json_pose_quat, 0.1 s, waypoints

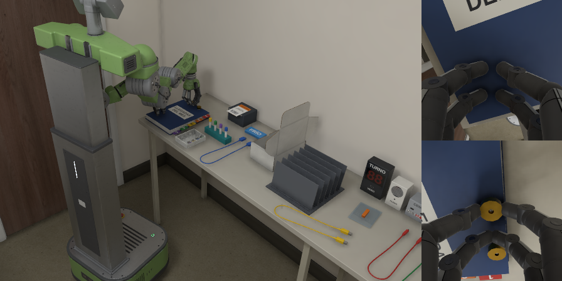R 633 -26 48, -2 -10 -99, 96 -29 1, 18, tips 17 -17 145, 18 17 145, -18 5 145, -18 -4 146. L 438 52 49, 11 -7 -99, -52 -85 0, 8, tips 18 12 147, 18 -12 147, -18 -13 147, -18 13 147. Base. Camera -1047 -1337 1198, 68 48 -55, 59 -81 2
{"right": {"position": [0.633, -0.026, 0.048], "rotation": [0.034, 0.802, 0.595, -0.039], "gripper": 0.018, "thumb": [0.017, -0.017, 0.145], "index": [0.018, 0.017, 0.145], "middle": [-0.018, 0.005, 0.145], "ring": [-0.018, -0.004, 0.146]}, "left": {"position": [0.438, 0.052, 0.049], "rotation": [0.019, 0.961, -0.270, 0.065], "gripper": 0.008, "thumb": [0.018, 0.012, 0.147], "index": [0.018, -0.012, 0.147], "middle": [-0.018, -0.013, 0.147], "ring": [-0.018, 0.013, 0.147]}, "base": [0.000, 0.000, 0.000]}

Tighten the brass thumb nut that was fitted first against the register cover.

{"right": {"rotation": [0.032, 0.820, 0.570, -0.041], "gripper": 0.003, "thumb": [0.018, 0.009, 0.132], "index": [0.018, -0.020, 0.125], "middle": [-0.018, -0.030, 0.121], "ring": [-0.018, 0.031, 0.120]}, "left": {"position": [0.436, 0.053, 0.034], "rotation": [0.021, 0.961, -0.266, 0.069], "middle": [-0.018, -0.025, 0.151], "ring": [-0.018, 0.027, 0.152]}, "base": [0.000, 0.001, 0.000]}
